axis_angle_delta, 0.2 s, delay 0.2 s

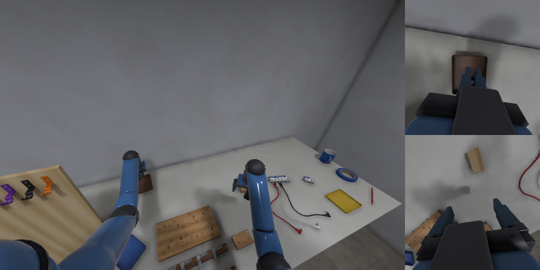R 610 -120 152, 22 4 -97, 0 -100 -4, 94. L 666 527 87, 30 16 -94, 47 -88 -1, 11. Base. Camera 118 16 797, 83 15 -54, 18 -98 0

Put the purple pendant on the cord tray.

left position: -0.2 0.0 -1.0; rotation: 0.55 -0.83 0.04 0.1; gripper: 0.0
base: 0.0 0.0 0.0
